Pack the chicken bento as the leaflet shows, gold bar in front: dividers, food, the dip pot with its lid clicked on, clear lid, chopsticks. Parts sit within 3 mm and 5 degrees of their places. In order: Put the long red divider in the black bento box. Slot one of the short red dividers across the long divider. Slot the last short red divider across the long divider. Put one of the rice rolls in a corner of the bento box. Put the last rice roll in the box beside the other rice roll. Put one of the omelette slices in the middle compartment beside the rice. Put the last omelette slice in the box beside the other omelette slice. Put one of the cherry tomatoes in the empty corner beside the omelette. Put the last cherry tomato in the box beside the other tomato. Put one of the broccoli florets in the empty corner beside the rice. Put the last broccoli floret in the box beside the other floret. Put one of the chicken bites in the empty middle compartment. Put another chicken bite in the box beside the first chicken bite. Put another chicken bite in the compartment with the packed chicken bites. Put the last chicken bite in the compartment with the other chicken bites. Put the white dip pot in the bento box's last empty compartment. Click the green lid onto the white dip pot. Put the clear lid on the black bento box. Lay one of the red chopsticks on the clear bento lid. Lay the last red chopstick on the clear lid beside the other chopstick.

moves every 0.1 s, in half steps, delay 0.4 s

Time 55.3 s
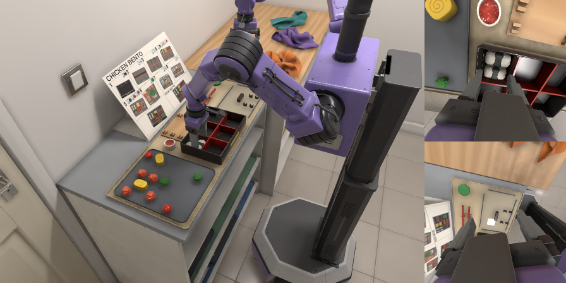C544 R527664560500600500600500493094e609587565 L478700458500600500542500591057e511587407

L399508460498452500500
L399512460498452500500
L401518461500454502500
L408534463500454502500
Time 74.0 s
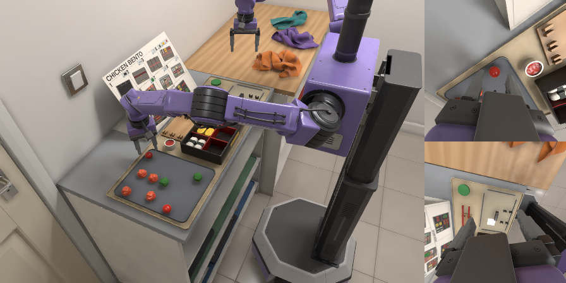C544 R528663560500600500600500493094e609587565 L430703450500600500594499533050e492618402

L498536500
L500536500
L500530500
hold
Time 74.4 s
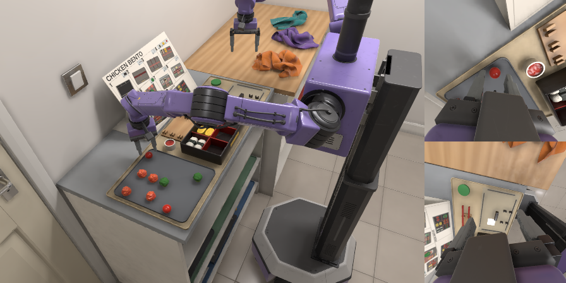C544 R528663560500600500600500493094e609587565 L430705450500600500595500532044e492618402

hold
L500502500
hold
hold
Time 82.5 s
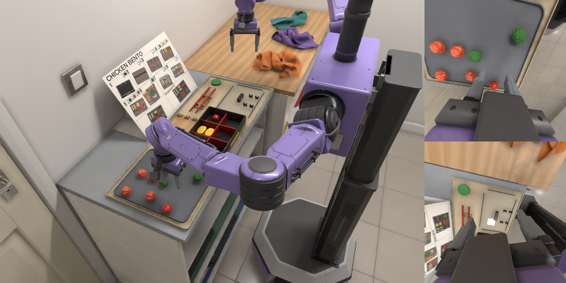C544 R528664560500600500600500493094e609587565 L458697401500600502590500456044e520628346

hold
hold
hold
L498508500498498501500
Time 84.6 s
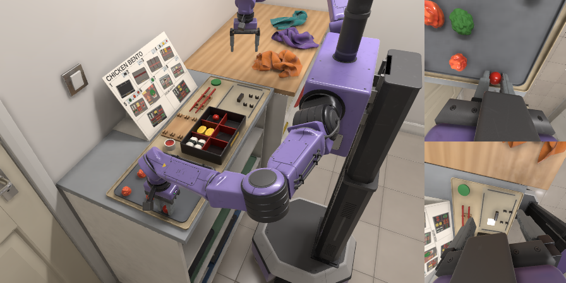C544 R528663560500600500600500493094e609587565 L453711389500600500590500457026e521633344

L501448502
L506420516
L514404536e503500497
L524412568e492472508
L536434596
L541460617
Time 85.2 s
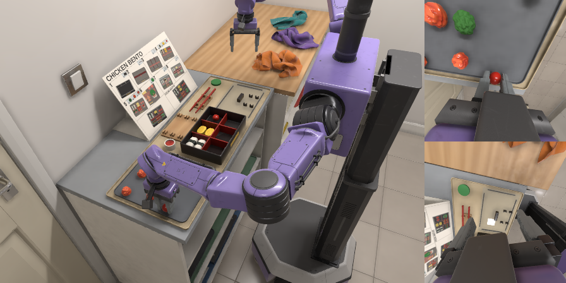C544 R527664560500600500600500493094e609587565 L453707389500600500590500457026e522634343

L546482629
L547494633
L549500634
L549502634
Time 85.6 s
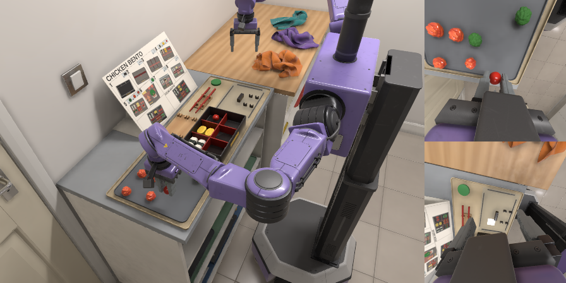C544 R528663560500600500600500493094e609587565 L456694397499600500590500457026e521631344

L550504636
L548504636
L548504636
L548502638504502501500e463464606
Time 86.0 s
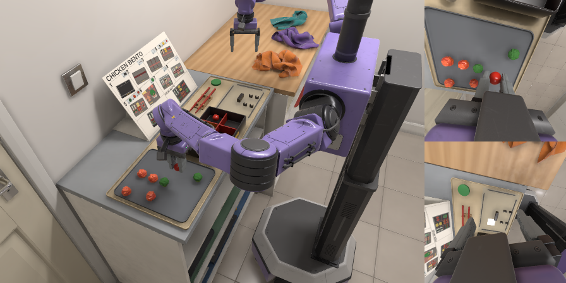C544 R528663560500600500600500493094e609587565 L464691418500600499590500457026e514617354

L550502638e466472609
L550502638e471478614
L548502636e477482618
L548504636502500499500e484488622
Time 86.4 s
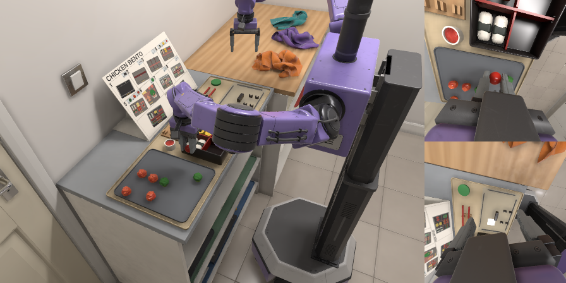C544 R528663560500600500600500493094e609587565 L471691440500600498590499457026e506606370

L548504636e490494621
L547508633e495502620
L545512627e498510615
L537516606
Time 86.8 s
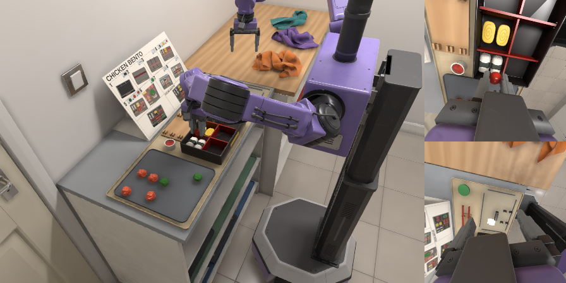C544 R528663560500600500600500493094e609587565 L479692461499600499590500456026e501602389

L531518584
L518512552
hold
L502502509
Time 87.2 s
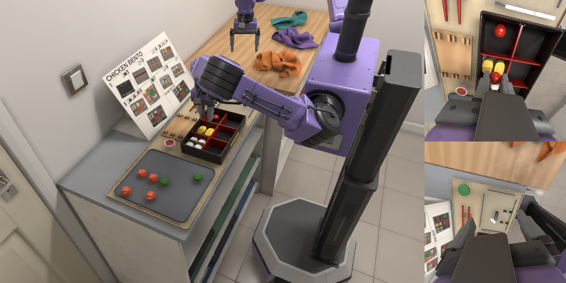C544 R528663560500600500600500493094e609587565 L486693482500600499590500456026e500601409

hold
hold
hold
L500510500
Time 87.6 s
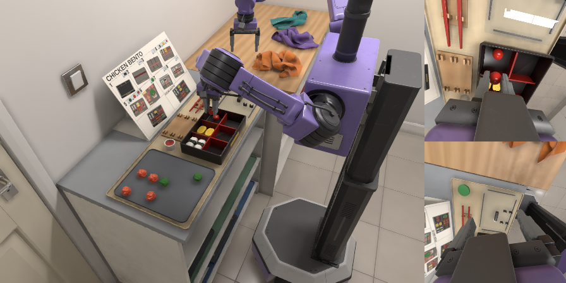C544 R528664560500600500600500493094e609587565 L490695493500600499590500456026e501603419

L500520498
L500538498
L500552498
L502564500
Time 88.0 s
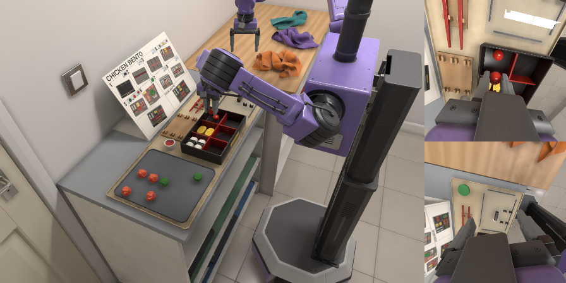C544 R528664560500600500600500493094e609587565 L490695493500600500590500456026e501603419

L500564500
L500552500
L500536500502502500500e491522504
hold
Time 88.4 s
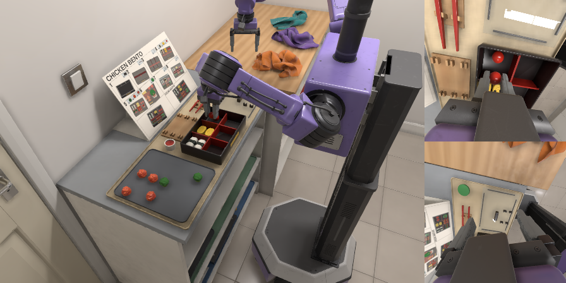C544 R528663560500600500600500493094e609587565 L490701493500600500590500456026e500605420

hold
hold
hold
L502500500500500500520
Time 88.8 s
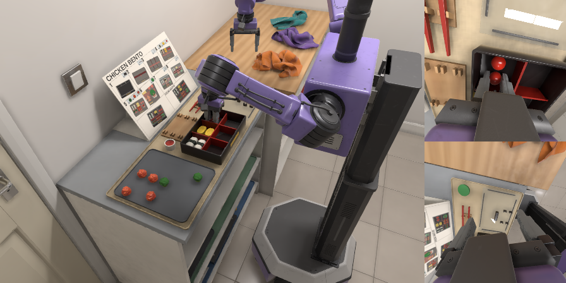C544 R528664560500600500600500493094e609587565 L490710493500600500590500456026e498609423

hold
hold
hold
L500496500
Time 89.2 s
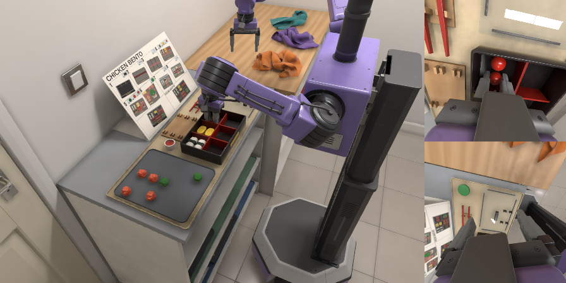C544 R528664560500600500600500493094e609587565 L490710493500600500590500456026e498610422

L500474500
L499446498500498500500
L496412493500494500500
L490392481500488500500e517448457
L473406450500480500500e513454433
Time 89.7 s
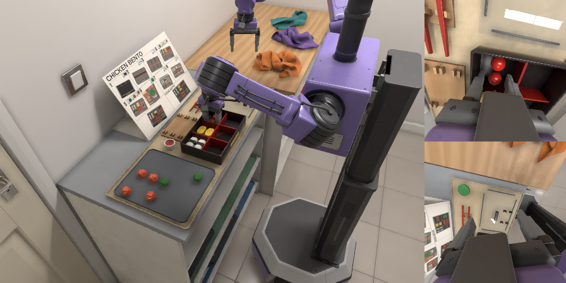C544 R528664560500600500600500493094e609587565 L490710493500600500590500456046e498610422

L455436415498474500500e508466411
L439470388499468498500
L433494374499466498500
L432506369500464498500
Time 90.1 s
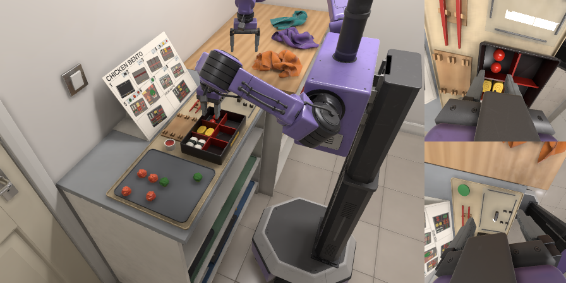C544 R528664560500600500600500493094e609587565 L489696492500600501591501459046e500604419

L430510369500464500500e505506398
L430512369498464500500e508512401
L430514367498464500500e511518406
L430514367498464500500e514520411
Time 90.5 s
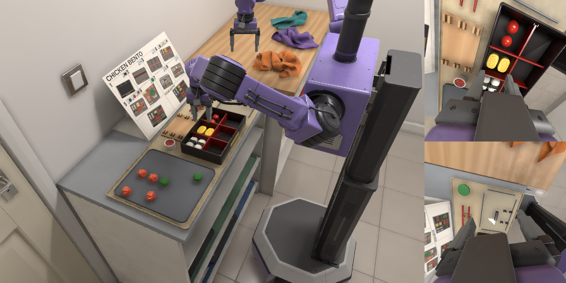C544 R527664560500600500600500493094e609587565 L480691475500600501597500475046e501600404

L430514367498464500500e517522416
L430514369498464500500e518524422
L432518369498464500500e518528428
L435526374498464501500e516532438
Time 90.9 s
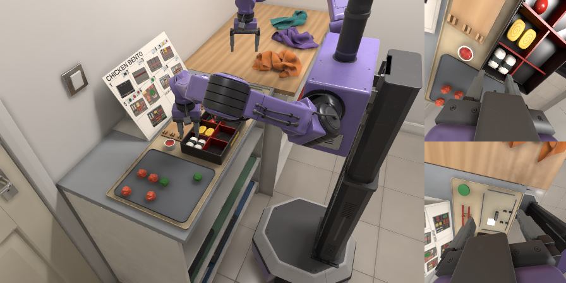C544 R528664560500600500600500493094e609587565 L469693454500600501600500495046e502601387

L437534381498466501500
L449538401498472501500
L461538424500478500500
L476528455500486500500
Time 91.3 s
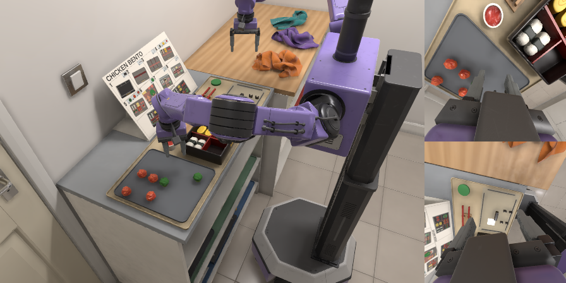C544 R528663560500600500600500493094e609587566 L458695433500600501599499515046e505605374

L489514479
hold
hold
hold
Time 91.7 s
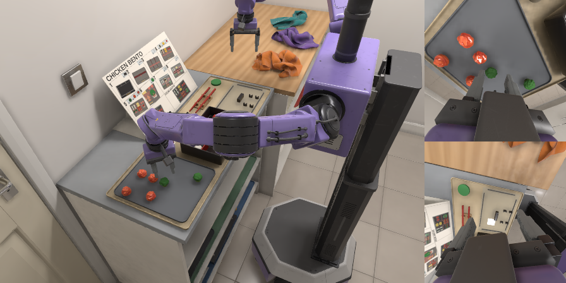C544 R527663560500600500600500493094e609587565 L449701418500600501595500530046e506610367

hold
L499508498
L499516498498500500500
L500528498
L500534500
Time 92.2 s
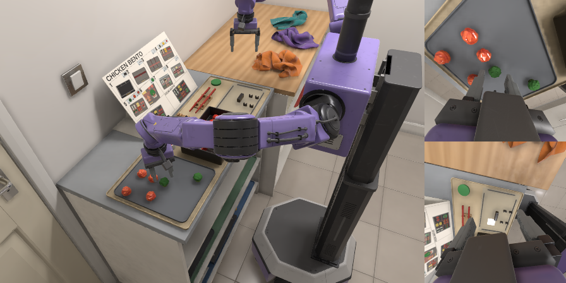C544 R528663560500600500600500493094e609587565 L449702416500600501595500532046e506611366

L500534500
L500528500
hold
hold
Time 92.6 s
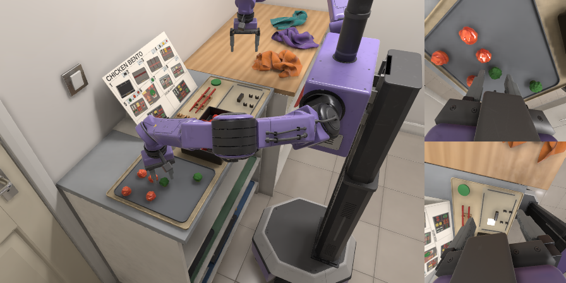C544 R528663560500600500600500493094e609587565 L449705416500600500595500532046e505612367

hold
hold
L500500500500500500481
hold
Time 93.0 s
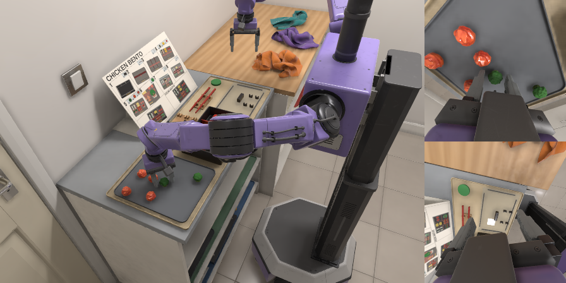C544 R527663560500600500600500493094e609587565 L448709416500600500595500532046e504613368

hold
hold
hold
L500500500500500502495
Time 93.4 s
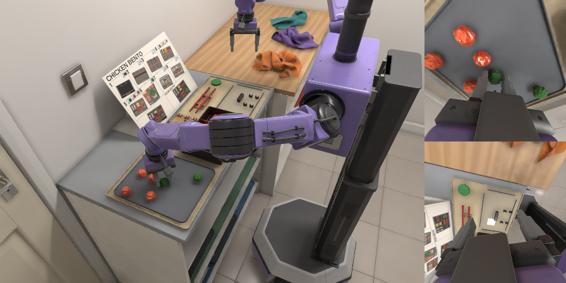C544 R528663560500600500600500493094e609587565 L448709416500600500595500532031e504613368

L500486500
L500460500
L509430506500508500500e518482484
L523406516500522500500e529476476
L547408534500536498500e531474477
L571424553500546500500e527474484
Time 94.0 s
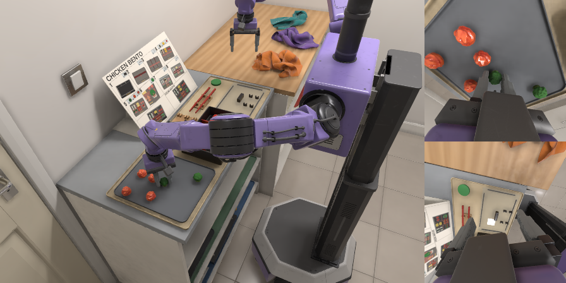C544 R527664560500600500600500493094e609587565 L448708416500600500595501532030e504613368

L593452567499550498500e518476492
L603476575498550500500e510480502
L608492581500552498500
L612502582500552498500
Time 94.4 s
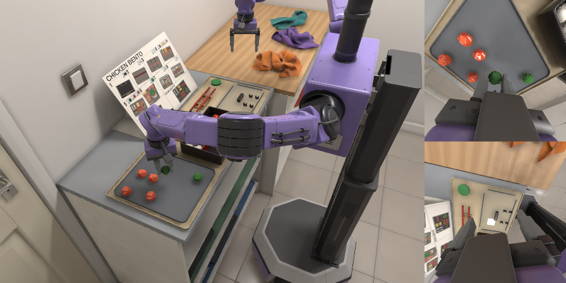C544 R528664560500600500600500493094e609587565 L453695419499600500598501520030e508609365

L612508582500552498500
L610516579500550500500e484484537
L599522572500546498500
L582526560500540498500
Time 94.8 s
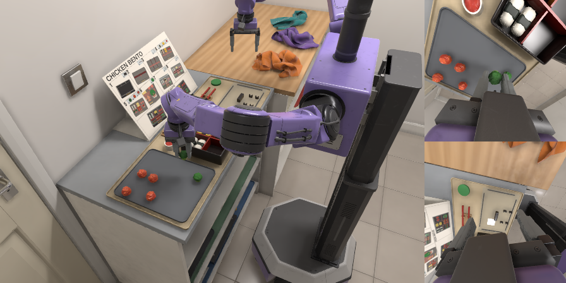C544 R528664560500600500600500493094e609587565 L469690431499600500600501492030e511605364

L559524544502528499500
L535516525502516499500
L516508510
hold
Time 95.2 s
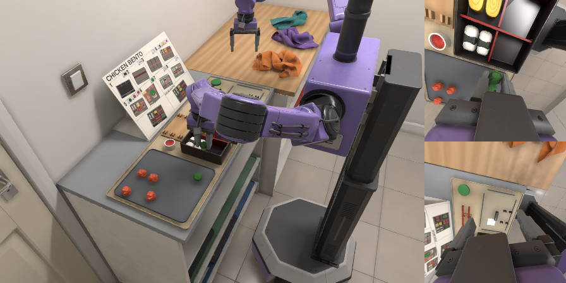C544 R528663560500600500600500493094e609587565 L485693443499600499594501466030e509602370

hold
hold
L500510500
L500520498500502500500
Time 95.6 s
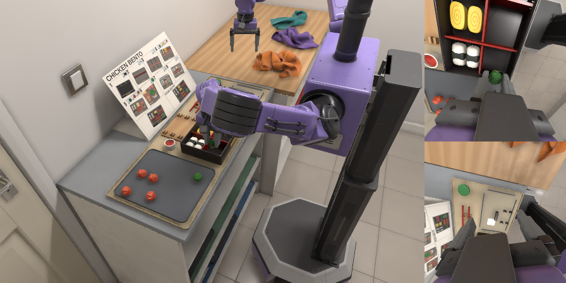C544 R528664560500600500600500493094e609587565 L491695447500600500590500457030e507602374

L500536498
L500546498
L500554500
L500556500e479524517
L500546500e483522512
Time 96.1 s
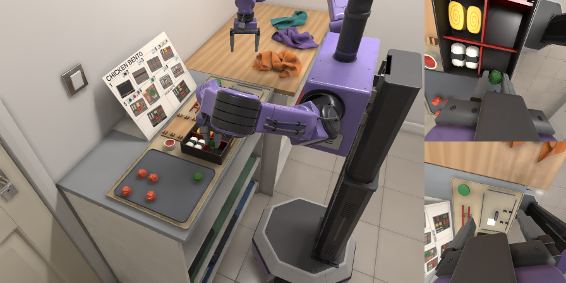C544 R528664560500600500600500493094e609587565 L491696447500600500590500457030e506602375

L500532500
hold
L500508498
hold
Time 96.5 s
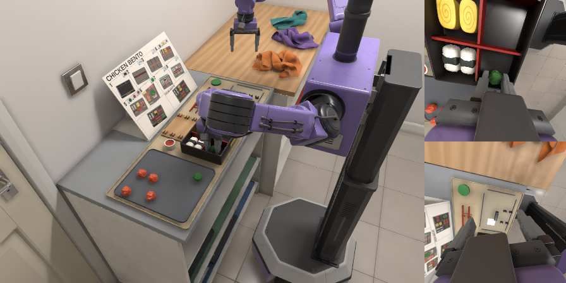C544 R528663560500600500600500493094e609587565 L491705447500600500590500456030e503605377

hold
hold
L500500500498500500516
hold
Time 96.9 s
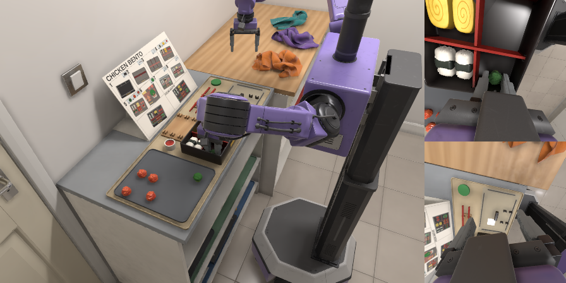C544 R528663560500600500600500493094e609587565 L491709447500600500590500456030e502607378

hold
hold
L500496500
L500474500
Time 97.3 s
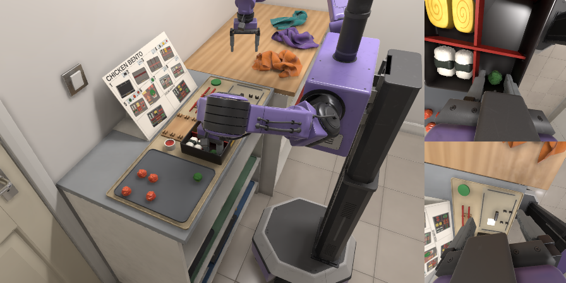C544 R528664560500600500600500493094e609587565 L491709447500600500590500456046e502607378

L499446498
L495414488
L487402470e545482437
L469428436500500500500e546510415
